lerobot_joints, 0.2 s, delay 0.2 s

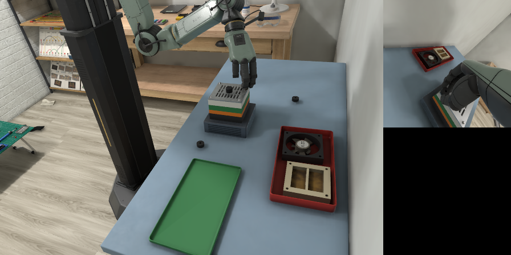R joints -13 5 113 -35 -101 57, 550 -3 150, 0 0 -100, 56 -83 0, 16, tips 18 38 148, 31 74 150, 8 72 148, -13 51 67. Torso joints 757. Camera 876 -818 623, -46 66 -60, 86 50 -12
{"j1.pos": -12.8, "j2.pos": 5.5, "j3.pos": 113.0, "j4.pos": -34.7, "j5.pos": -100.7, "j6.pos": 56.8, "grip.pos": 14, "thumb_x.pos": 18.4, "thumb_y.pos": 37.9, "thumb_z.pos": 147.8, "index_x.pos": 31.1, "index_y.pos": 73.7, "index_z.pos": 149.8, "middle_x.pos": 8.0, "middle_y.pos": 72.3, "middle_z.pos": 148.3, "ring_x.pos": -13.4, "ring_y.pos": 51.3, "ring_z.pos": 67.3, "t1.pos": 756.8}

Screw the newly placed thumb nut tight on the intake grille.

{"j1.pos": -12.2, "j2.pos": 4.7, "j3.pos": 114.0, "j4.pos": -33.3, "j5.pos": -98.9, "j6.pos": 53.2, "grip.pos": 17, "thumb_x.pos": 19.3, "thumb_y.pos": 36.1, "thumb_z.pos": 148.0, "index_x.pos": 30.8, "index_y.pos": 76.6, "index_z.pos": 150.0, "middle_x.pos": 7.4, "middle_y.pos": 74.5, "middle_z.pos": 148.7, "ring_x.pos": -13.4, "ring_y.pos": 51.1, "ring_z.pos": 67.1, "t1.pos": 756.8}
